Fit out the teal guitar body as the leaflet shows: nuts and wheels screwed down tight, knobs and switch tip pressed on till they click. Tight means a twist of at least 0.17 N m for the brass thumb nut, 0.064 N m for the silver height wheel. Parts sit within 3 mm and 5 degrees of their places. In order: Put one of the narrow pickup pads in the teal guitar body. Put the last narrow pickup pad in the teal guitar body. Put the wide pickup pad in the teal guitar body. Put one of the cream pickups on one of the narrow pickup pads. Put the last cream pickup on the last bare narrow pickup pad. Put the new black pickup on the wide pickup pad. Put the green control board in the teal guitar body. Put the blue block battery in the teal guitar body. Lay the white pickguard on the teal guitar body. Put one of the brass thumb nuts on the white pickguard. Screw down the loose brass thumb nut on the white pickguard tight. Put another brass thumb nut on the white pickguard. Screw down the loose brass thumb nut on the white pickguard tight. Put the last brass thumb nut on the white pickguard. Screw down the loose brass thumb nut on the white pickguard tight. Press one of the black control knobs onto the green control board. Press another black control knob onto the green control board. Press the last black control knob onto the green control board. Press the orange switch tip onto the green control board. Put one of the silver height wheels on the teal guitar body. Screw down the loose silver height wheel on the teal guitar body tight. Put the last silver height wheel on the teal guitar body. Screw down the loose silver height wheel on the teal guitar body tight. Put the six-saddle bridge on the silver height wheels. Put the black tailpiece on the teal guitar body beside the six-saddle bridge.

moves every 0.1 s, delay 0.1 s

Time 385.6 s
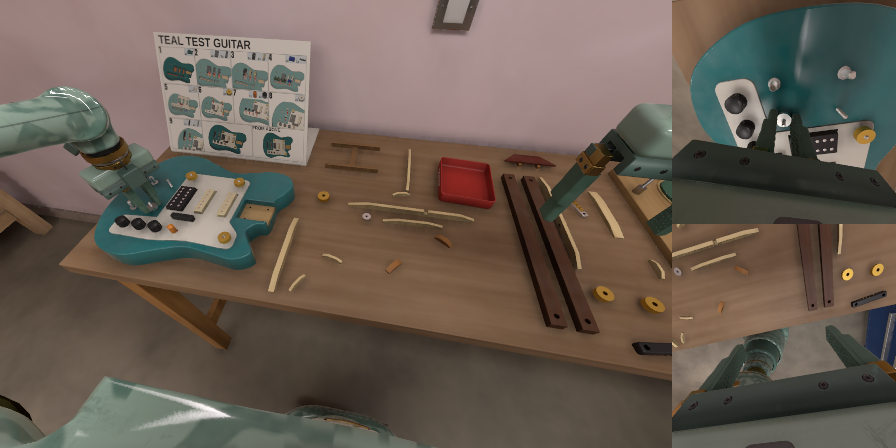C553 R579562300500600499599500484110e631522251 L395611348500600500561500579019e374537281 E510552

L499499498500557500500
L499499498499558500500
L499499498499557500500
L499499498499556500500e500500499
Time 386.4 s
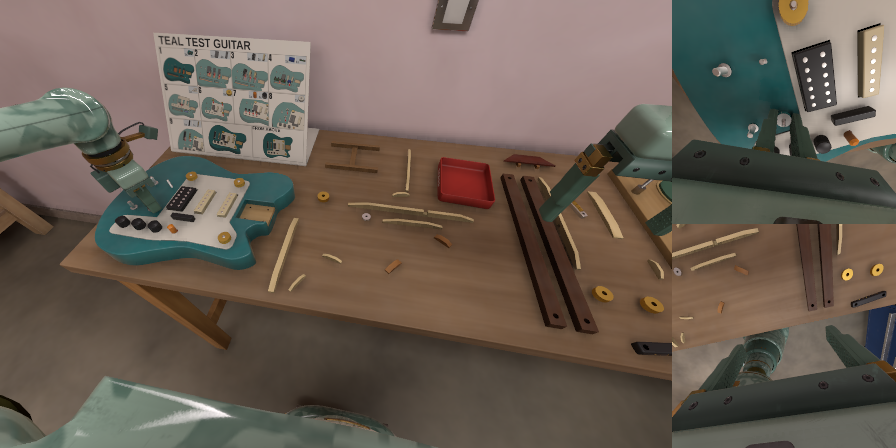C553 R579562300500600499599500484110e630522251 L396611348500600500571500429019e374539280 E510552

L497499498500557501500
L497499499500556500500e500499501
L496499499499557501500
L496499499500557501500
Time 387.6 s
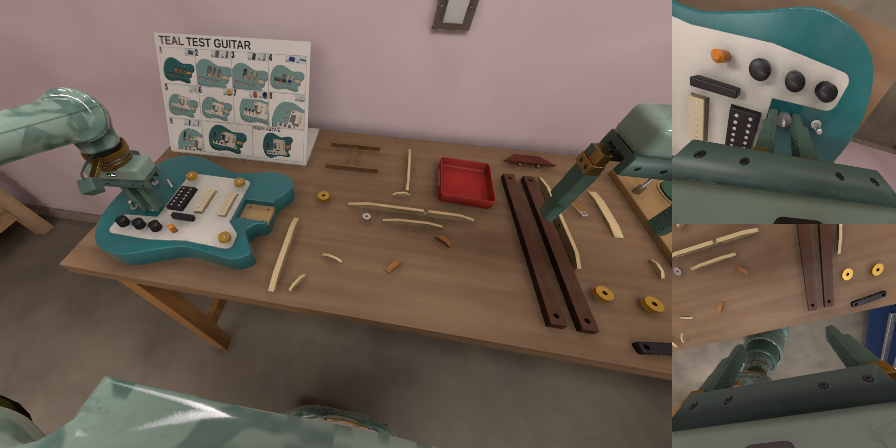C553 R579562300500600499599500484110e630522252 L396611348500600499402500518019e374542280 E510552

L498499501500536500500
L498499501501514500500
hold
hold
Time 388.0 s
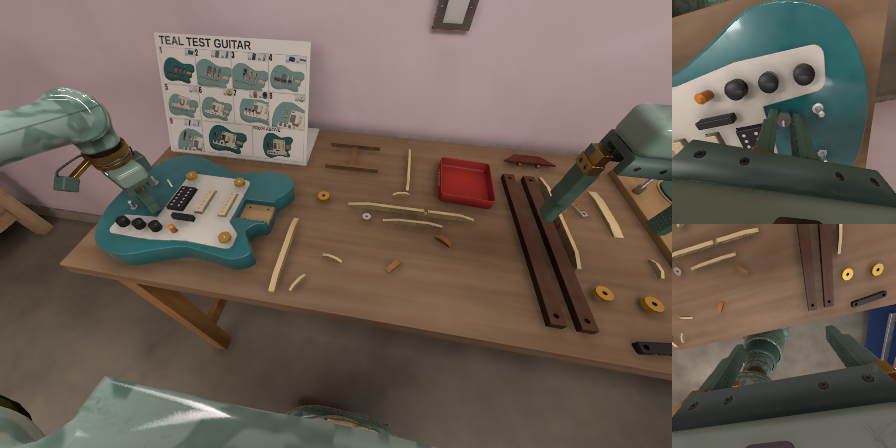C553 R579562300500600499599500484110e630522252 L395611348500600499418500558019e374543280 E510552

L500500500500500500500
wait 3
L500500500500500500514
L500500500500500500509
hold
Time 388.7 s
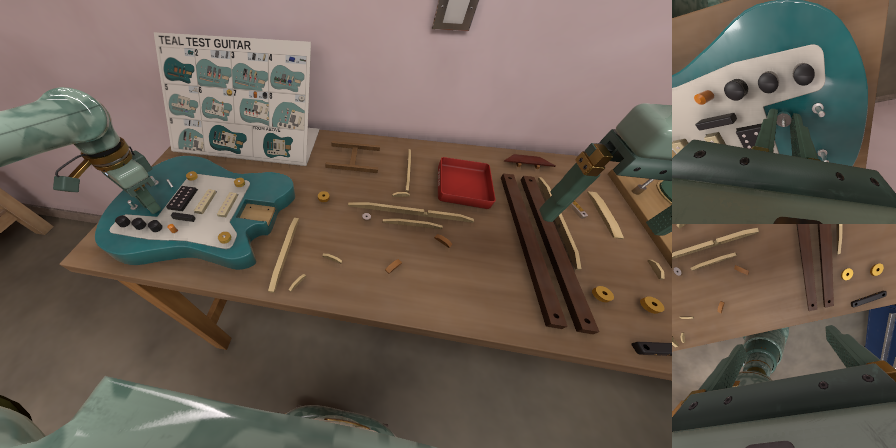C553 R579562300500600499599500484110e630522252 L395611348500600499419500558020e374543280 E510552

hold
L500499499500492500500
L499499500501470501500
L499499500501451501500
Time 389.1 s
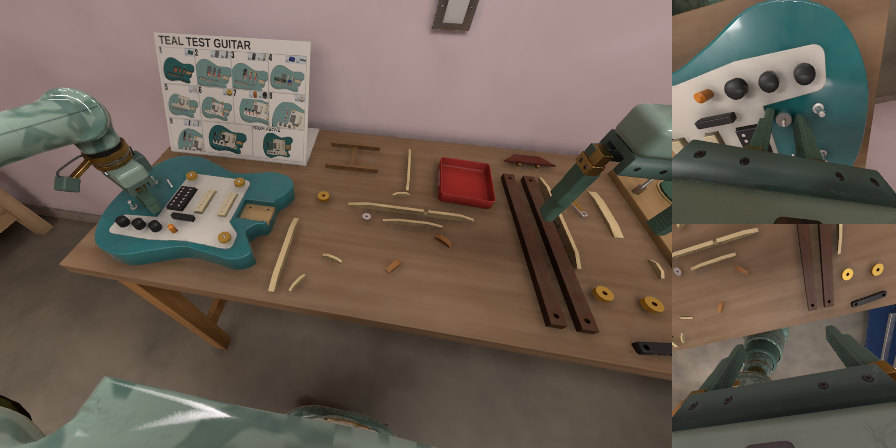C553 R579562300500600499599500484110e630522252 L396611348500600499416500554028e374543280 E510552

L499499500500442500500
L500499500500441500500
L500499500501441500500
L500499500501442500500e500495501
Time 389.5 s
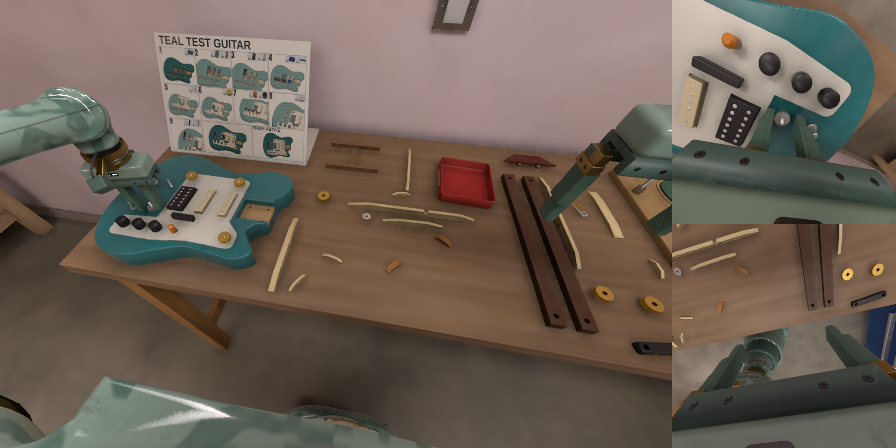C553 R579562300500600499599500484110e630522252 L395611348500600499402500478028e374542280 E510552

L500499499500442500500
L500499500500441500500
L500500500500441500500
L500500500500441501500
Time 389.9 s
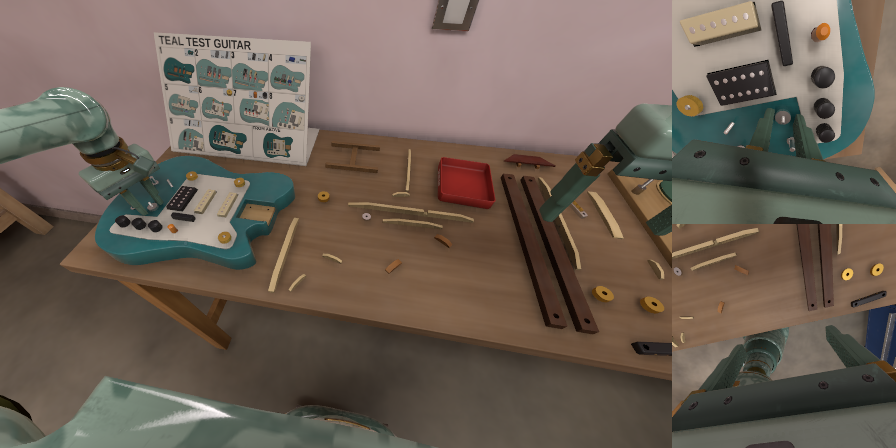C553 R579562300500600499599500484110e630522252 L395611348500600500454500411028e374541280 E510552

L500499499500441501500
L500499499500442500500
L500500499500442500500e500495500
L500500500500442500500
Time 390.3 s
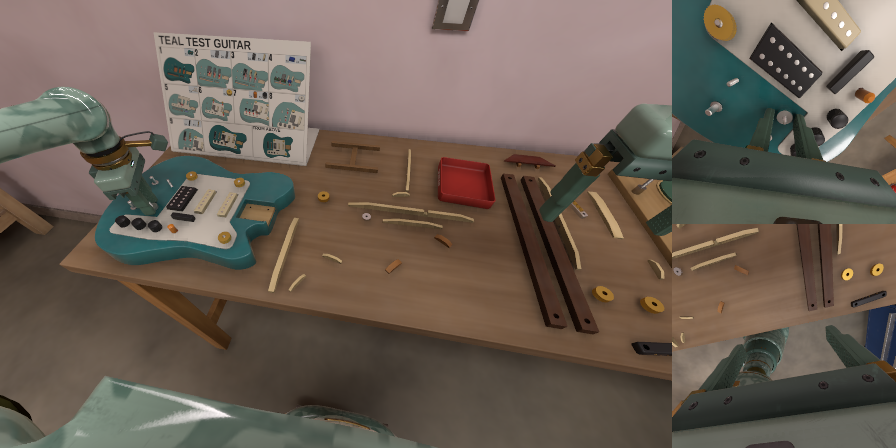C553 R579562300500600499599500484110e630522252 L395611348499600500538500408028e374540280 E510552

L500499500500441500500
L500500499500441500500
L500500499501441500500
L500499500501449500500
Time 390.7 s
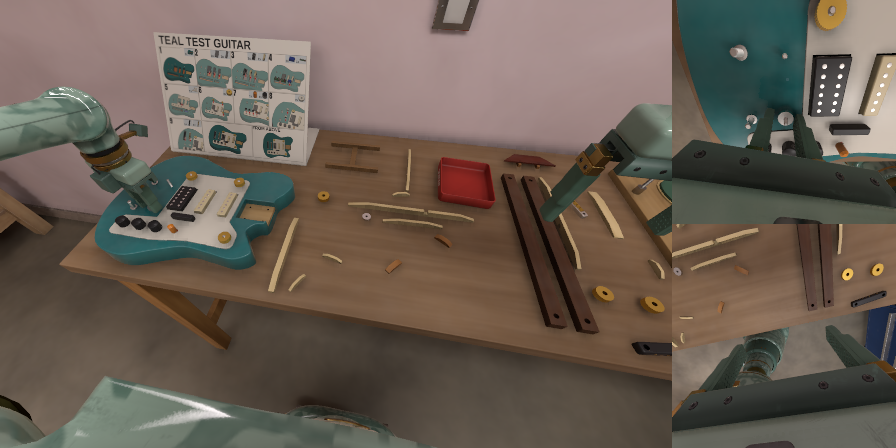C553 R579562300500600499599500484110e630522251 L395611348500600499595500470028e374539280 E510552

L500499500500470500500
hold
L500500499500499500500
hold
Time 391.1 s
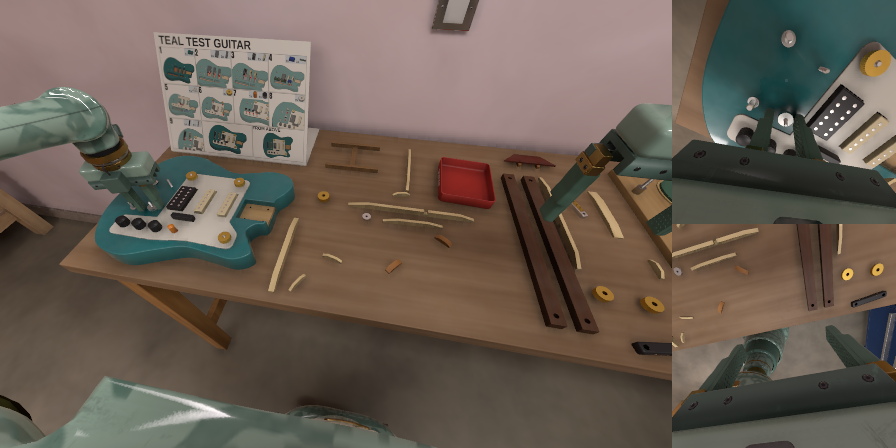C553 R579562300500600499599500484110e630522252 L395611348500600500598500518028e374539280 E510552

hold
hold
L500499500500500500472
hold
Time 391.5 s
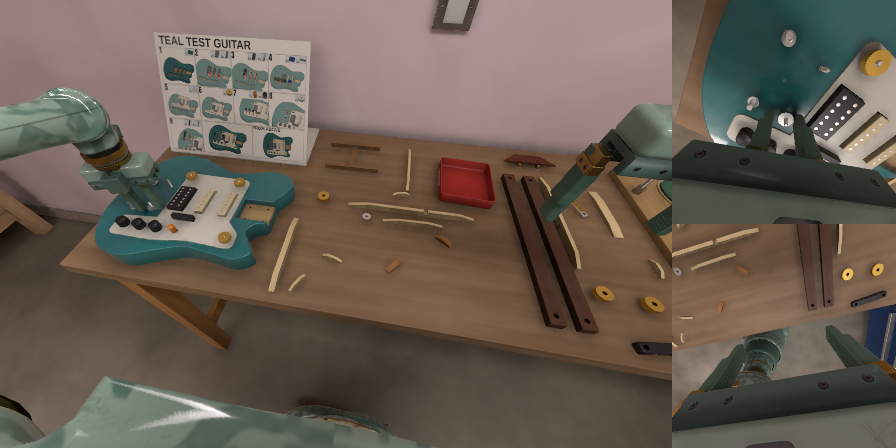C553 R579562300500600499599500484110e630522252 L395611348500600500598500518026e374539280 E510552

hold
hold
L499499500500501500500
L499499500500516500500e500497500
L499499500500537500500
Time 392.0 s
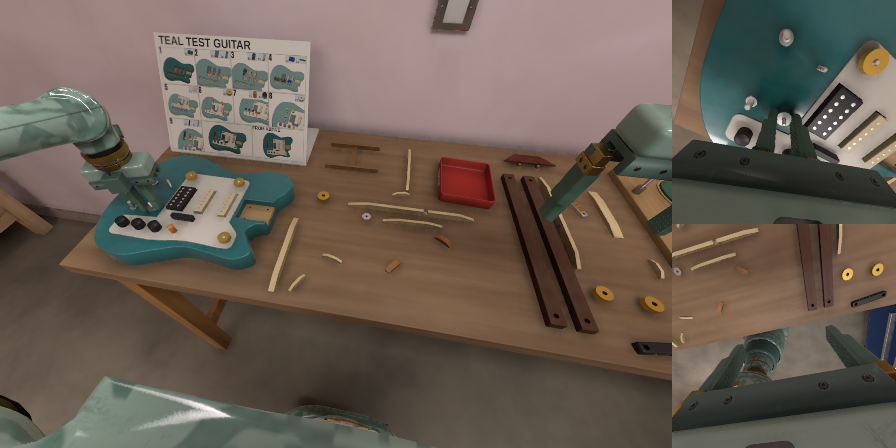C553 R579562300500600499599500484110e630522251 L395611348500600500599500515019e374539280 E510552

L499499499500550501500
L499499499500553500500
L499499499500554500500
L499499499500553500500
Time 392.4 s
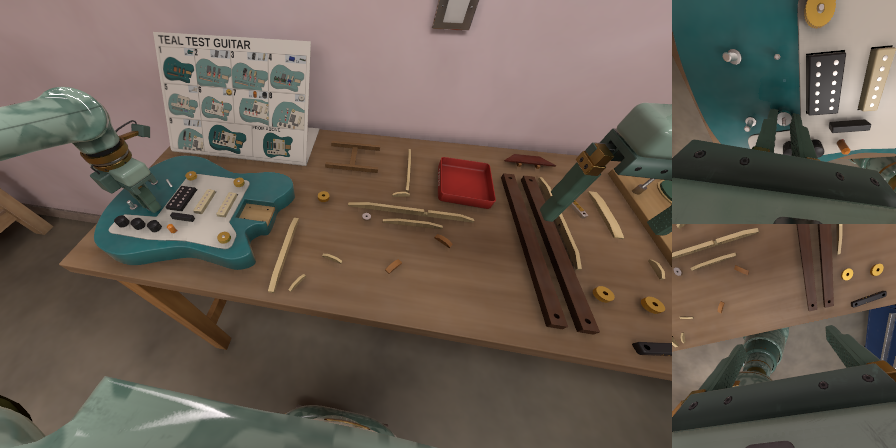C553 R579561300500600499599500484110e630522251 L395611348500600500584500445019e374539280 E510552

L499499500500554500500
L499499500500554501500e501499502
L499499500500543501500
L498499499500528500500
